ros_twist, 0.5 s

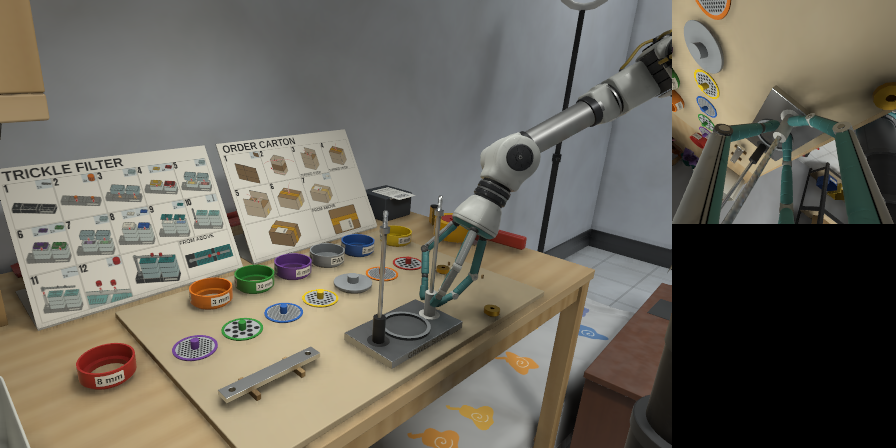R 379 -214 880, 27 45 -85, -96 23 -18, 17, tips 0 -14 199, 17 3 199, -8 11 198. Base. Camera 117 557 1301, 49 -80 -33, -85 -53 2

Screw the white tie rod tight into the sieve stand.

twist: {linear: {x: 0.000, y: 0.000, z: 0.000}, angular: {x: 0.00, y: 0.01, z: -0.01}}
gripper: {position: 0.016}
thumb: {thumb_x: 0.000, thumb_y: -0.058, thumb_z: 0.024}
index: {index_x: 0.078, index_y: 0.019, index_z: 0.032}
middle: {middle_x: -0.053, middle_y: 0.060, middle_z: 0.031}
cmd_vel: {linear: {x: 0.000, y: 0.000}, angular: {z: 0.000}}
